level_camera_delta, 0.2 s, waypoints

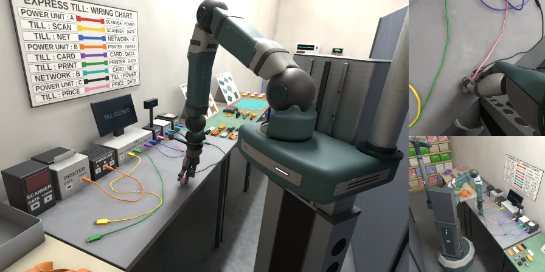R -40 517 847, -13 80 -59, 17 60 78, 0, tips 50 52 114, 21 51 122, 5 37 70. Base. Camera 1343, 2 36 93, 100 -5 0

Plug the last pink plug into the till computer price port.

R501499509500512499500t496502500i500499499m500500500 B500500500
